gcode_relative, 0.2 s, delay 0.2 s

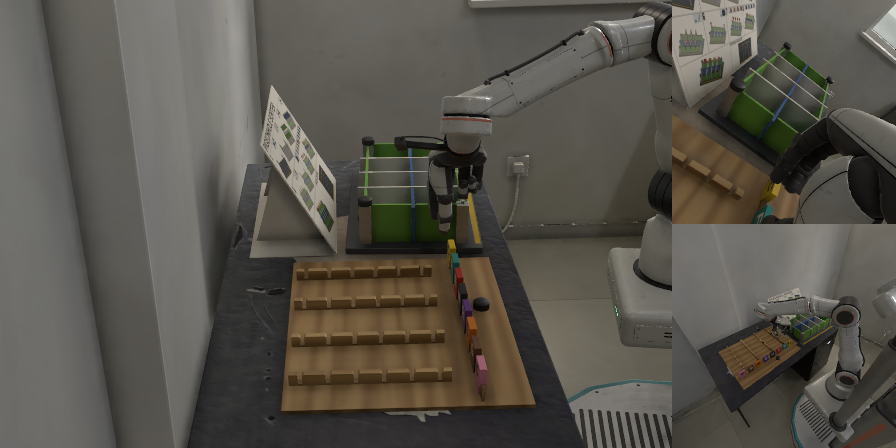R 540 134 163, 2 -1 -100, 14 -99 1, 38, tips 21 37 177, 34 96 178, 9 96 177, -14 57 94, -30 56 84. Base. Camera 462 1778 941, 16 -89 -43, -99 -16 -3

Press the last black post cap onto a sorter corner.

G91 G1 X-26.5 Y25.5 Z-16.1 A0.1 B0.1 C0.6 S37.7
